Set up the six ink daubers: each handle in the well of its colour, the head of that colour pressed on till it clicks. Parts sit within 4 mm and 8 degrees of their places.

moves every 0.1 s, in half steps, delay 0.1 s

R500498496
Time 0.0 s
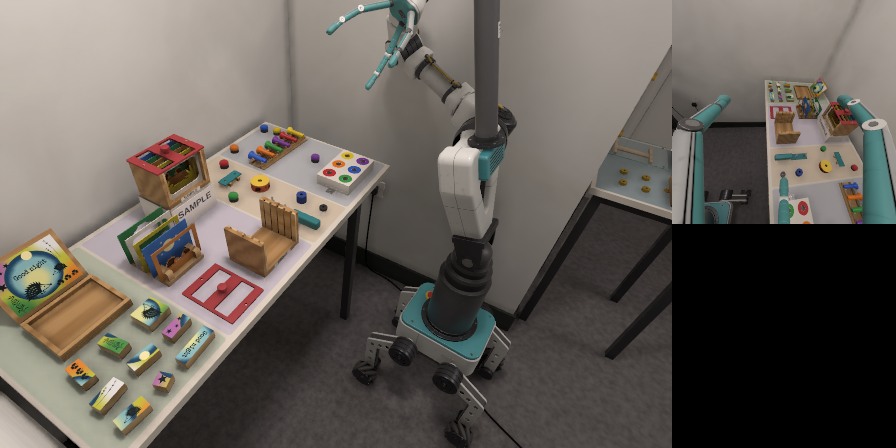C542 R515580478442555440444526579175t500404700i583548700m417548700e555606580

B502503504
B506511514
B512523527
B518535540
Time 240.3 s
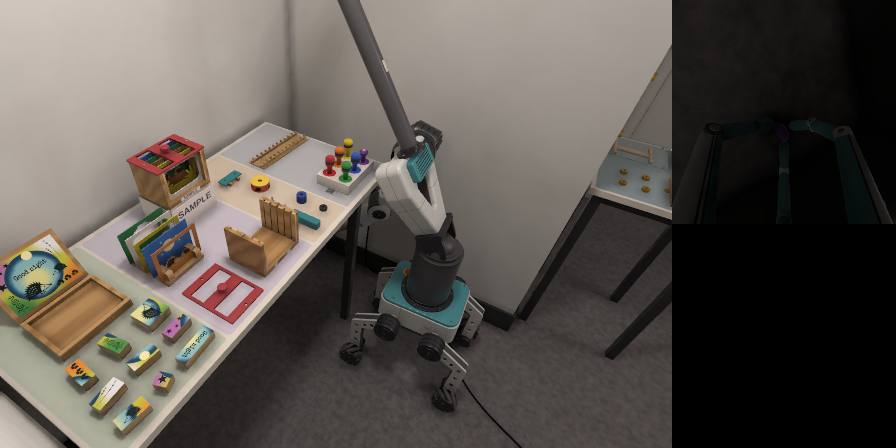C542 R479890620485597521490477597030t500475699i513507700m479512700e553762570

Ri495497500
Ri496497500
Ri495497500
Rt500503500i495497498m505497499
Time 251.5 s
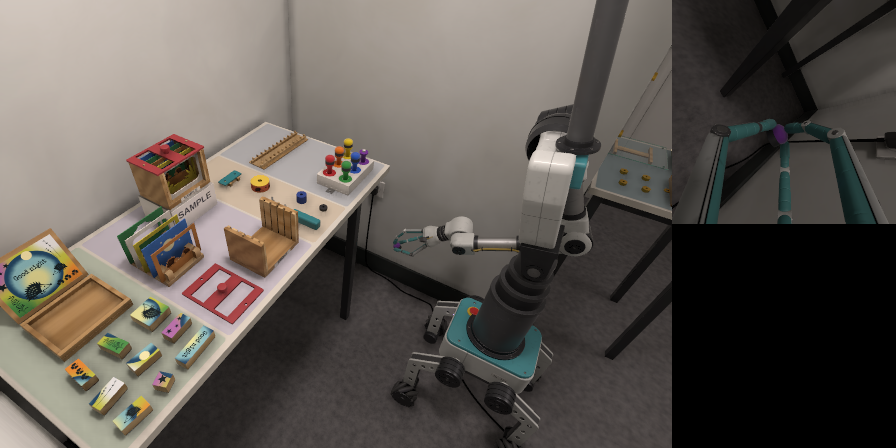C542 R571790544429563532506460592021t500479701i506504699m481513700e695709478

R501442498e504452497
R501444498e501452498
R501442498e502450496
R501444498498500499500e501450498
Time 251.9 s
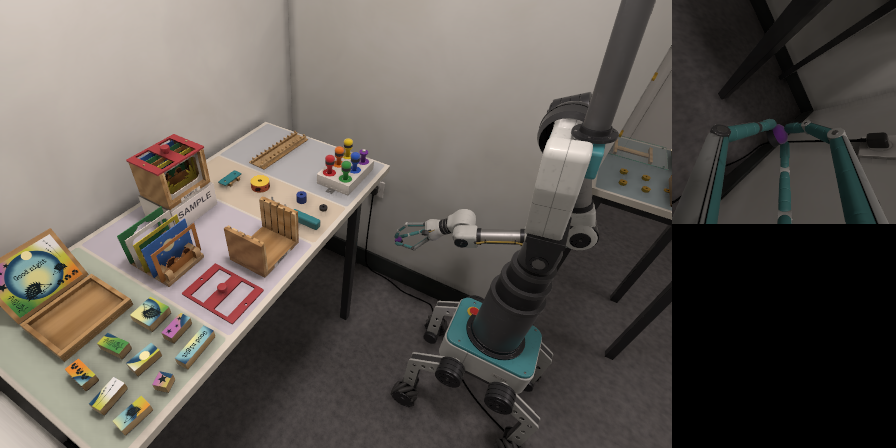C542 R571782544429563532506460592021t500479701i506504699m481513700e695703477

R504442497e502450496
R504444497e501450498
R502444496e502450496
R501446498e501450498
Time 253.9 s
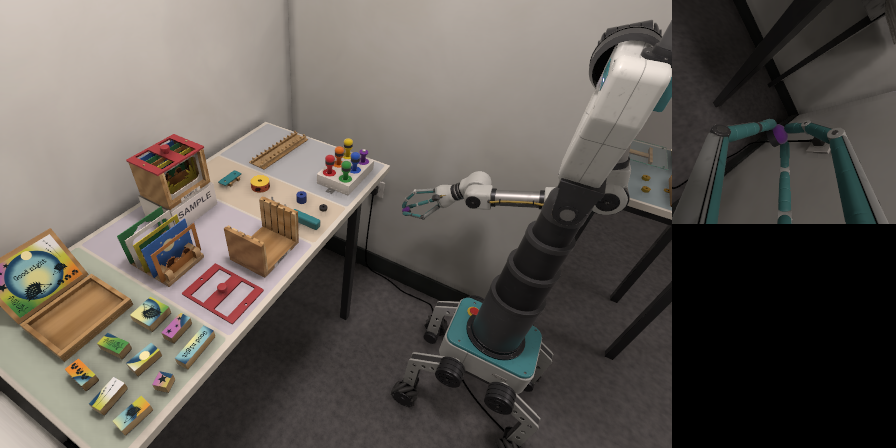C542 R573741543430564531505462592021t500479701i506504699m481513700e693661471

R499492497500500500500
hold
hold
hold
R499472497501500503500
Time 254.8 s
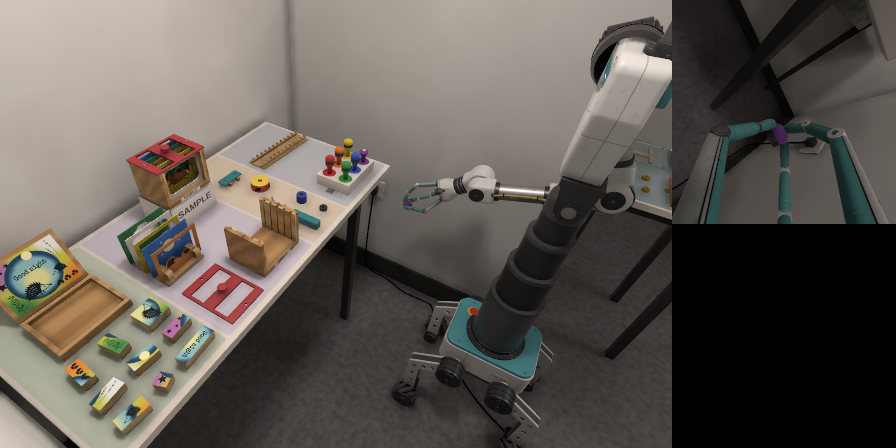C542 R572729543426560531506460592021t500479701i506504699m481513700e697659470

R475364483506492528500
R464368475508488533500
R453372469509486539500
R446374465511486539500
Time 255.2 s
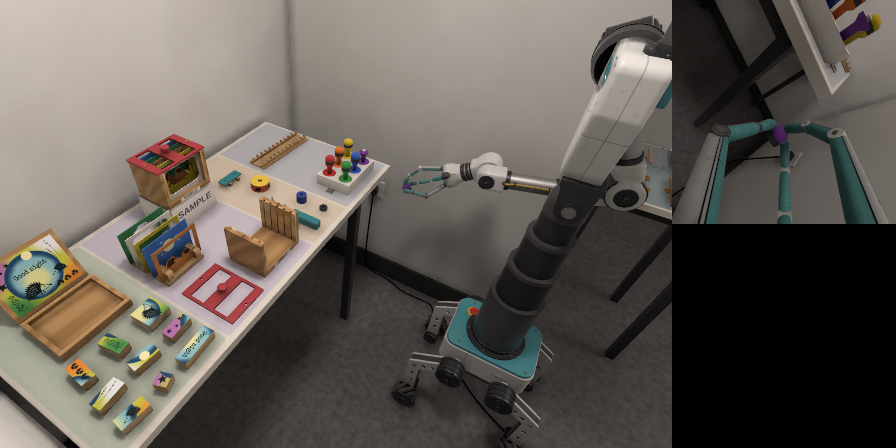C542 R566707539416546529508458590021t500479701i506504699m481513700e703657472

R446374465513488540500
R448372466516490540500
R450372470517492538500
R448370474519494537500
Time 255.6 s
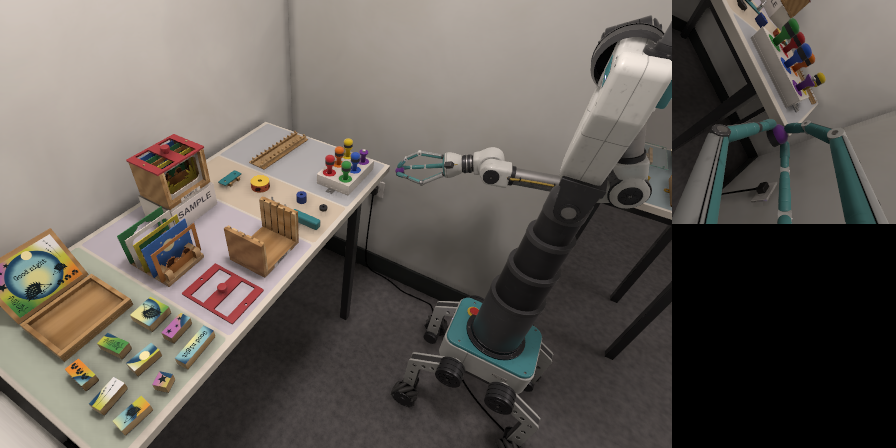C542 R558688534407527526511454588021t500479701i506504699m481513700e705657473

R442376477520494535500
R429392486519494532500
R415416495518494530500
R407452506512494524500
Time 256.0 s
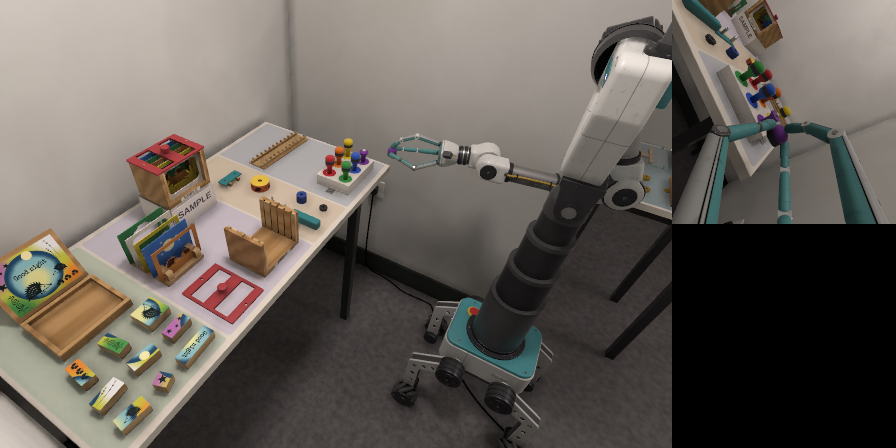C542 R546666531403505525519447583021t500479701i506504699m481513700e698659474

R408482513509496518500
R418504516505496512500
R430512514504498509500
R448512509
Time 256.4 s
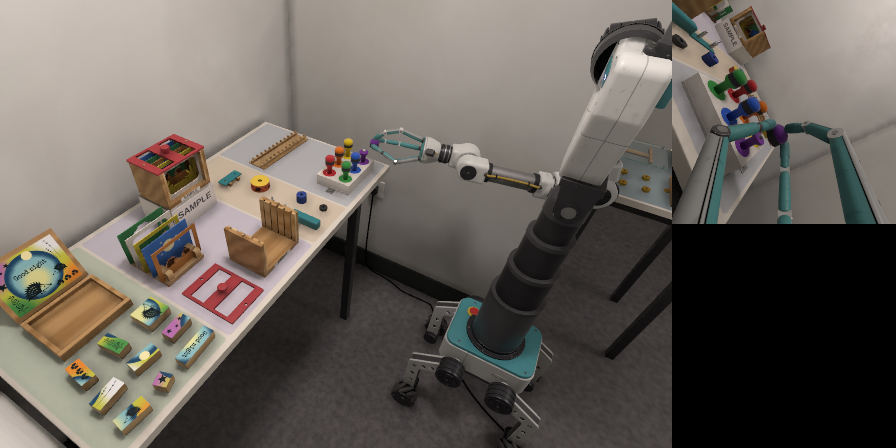C542 R532664533403495522522446581021t500479701i506504699m481513700e686663480

R465510507
R480506503
R489504499
hold
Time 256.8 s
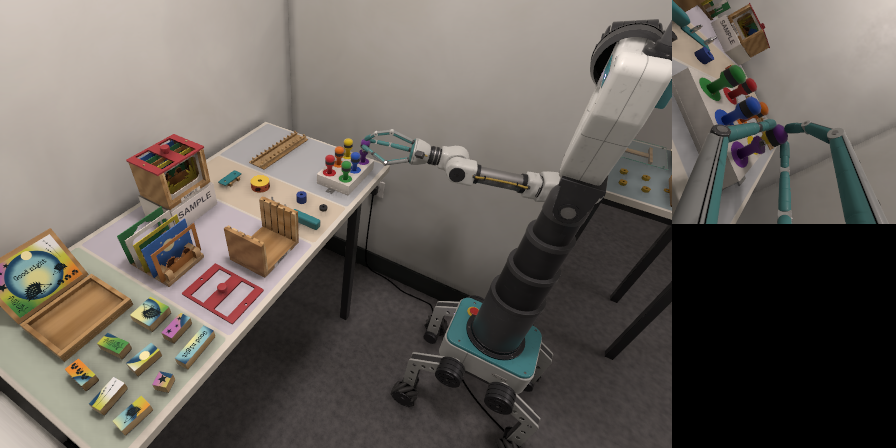C542 R528666534403494522522445581021t500479701i506504699m481513700e681664482

R498500499
hold
hold
hold
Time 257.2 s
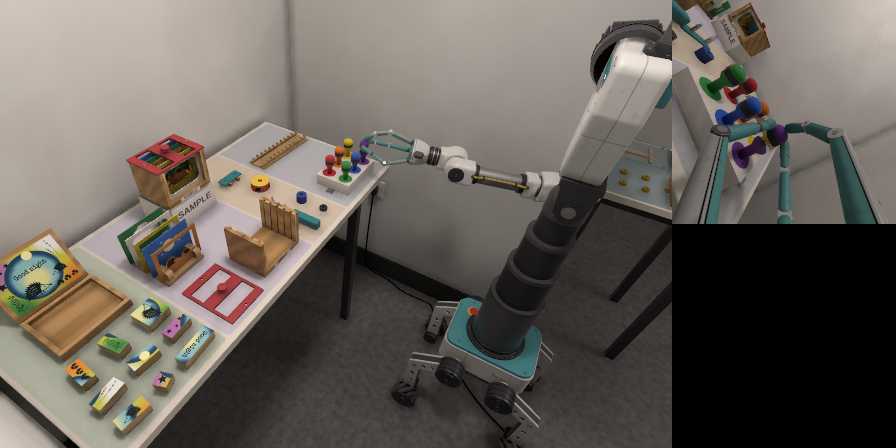C542 R527666535403494522522445581021t500479701i506504699m481513700e681664482

hold
hold
hold
R500496496
R501496494
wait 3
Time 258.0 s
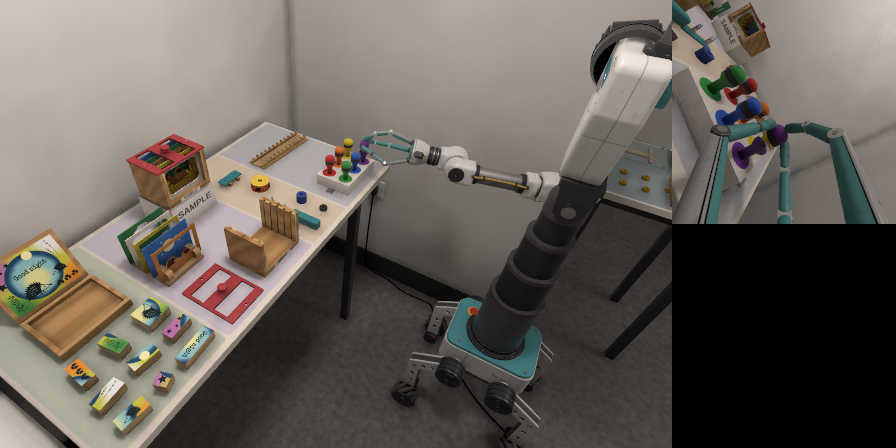C542 R527666534403494522522445581021t500479701i506504699m481513700e681664482

hold
R500500500495500497500
R502502501491500495500
R501504503489500495500
R501504503491500495500
R500506500
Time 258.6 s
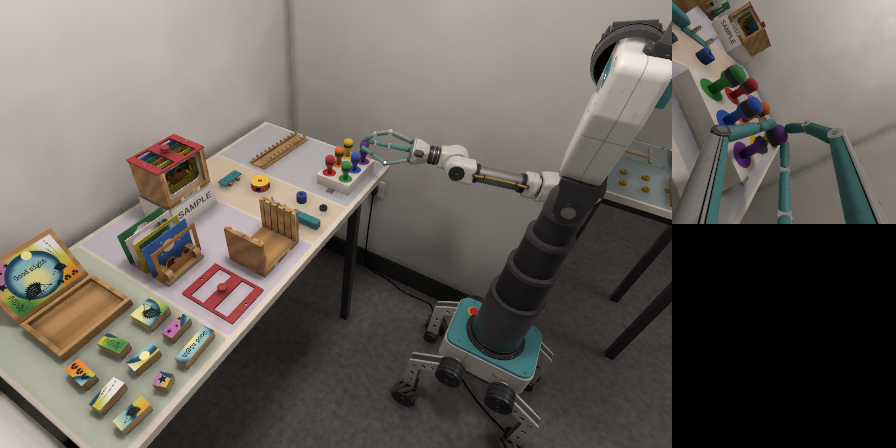C542 R527666535403496523521448583021t500479701i506504699m481513700e681664481

hold
hold
R501500498
R501500498
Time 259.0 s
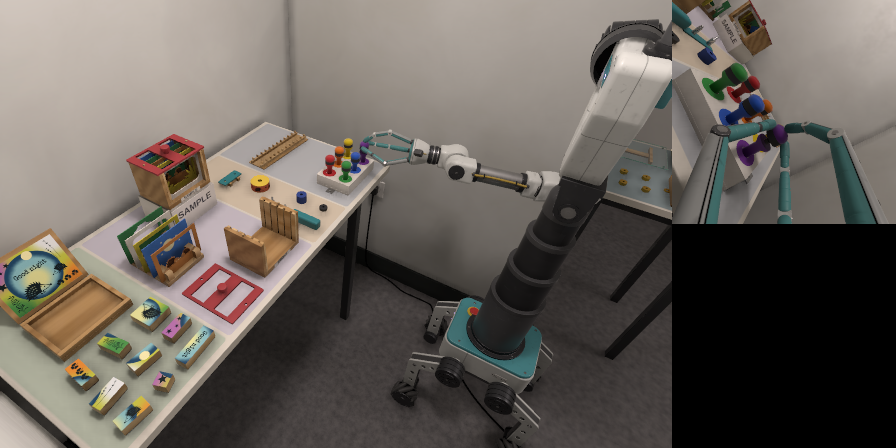C542 R527668535403498523520450584021t500479701i506504699m481513700e681664481

hold
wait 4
R501500498
R501502498
R499504497
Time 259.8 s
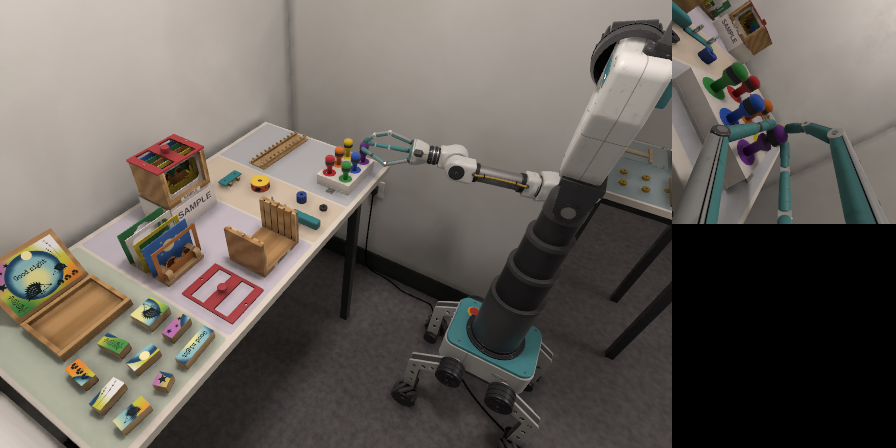C542 R527668535403498523520450584021t500479701i506504699m481513700e681664482

R499504497
R499504497
R501504498
R501504498
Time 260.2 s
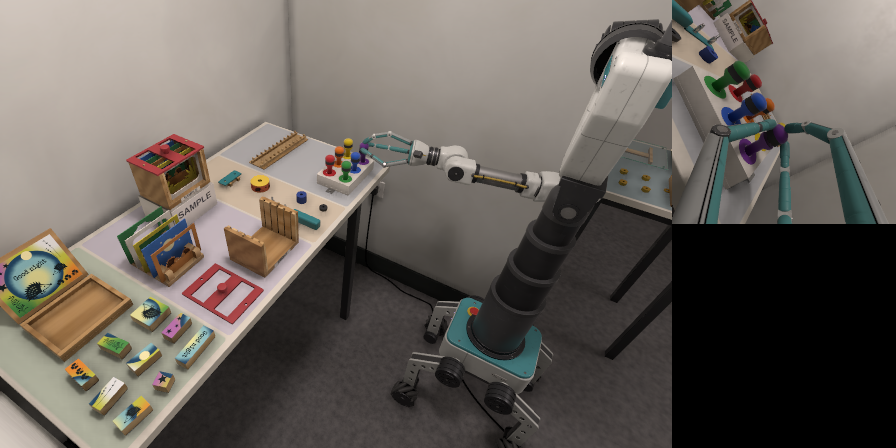C542 R527669535403498523520450584021t500480701i506504699m481513700e681664482

R501504498i499499500
R501504498i498499501
Ri497498501
Ri495497500
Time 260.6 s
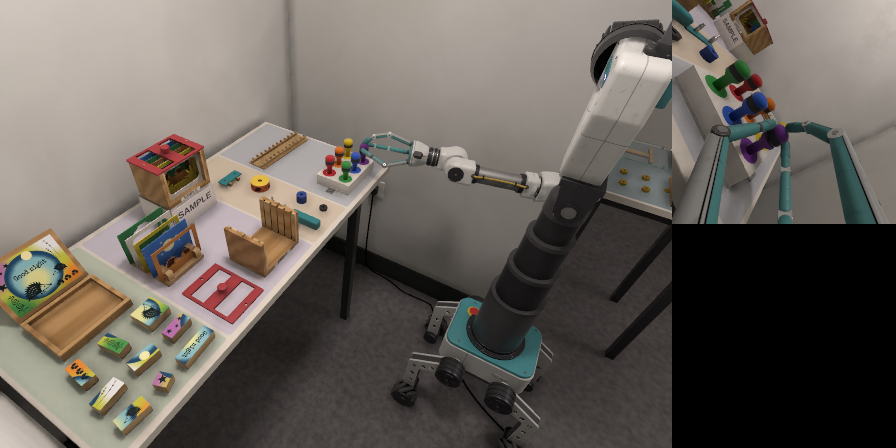C542 R527669535403498523521450584022t500480701i508505701m482513700e681664482

Ri493496499
Ri492495497m508488496
Ri492495496
Rt500509497m504495498
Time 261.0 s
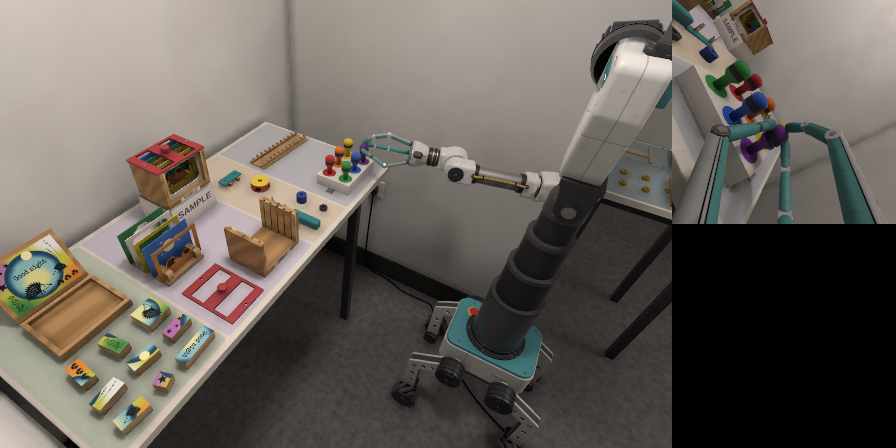C542 R527669535403498523521450584021t500480701i507504701m481513700e681664482

R499506497t500517494i482489492m515489495
R499510497t500526490i471483485m527482489
R501514498t500532487i463477479m536476483
R501516498i464477478m536475482
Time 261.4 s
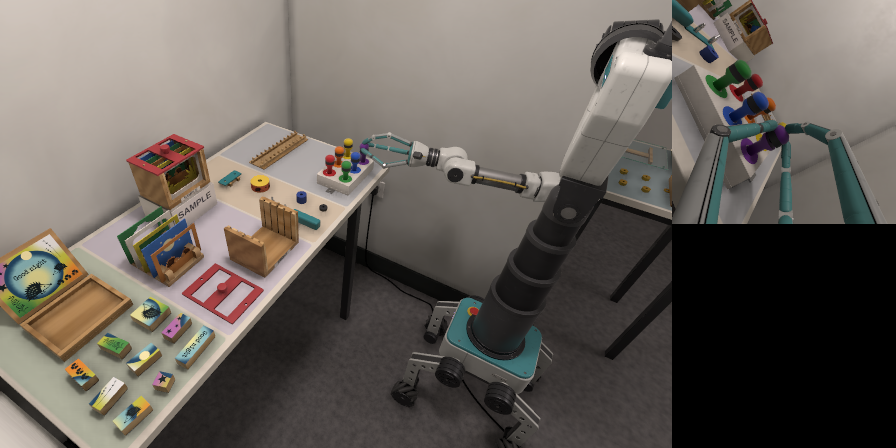C542 R527670535403498523521450584020t500483700i506505700m482515700e680664482

R503518499t500530488m535474483
R503520499
R503520499m533472483
R502524501
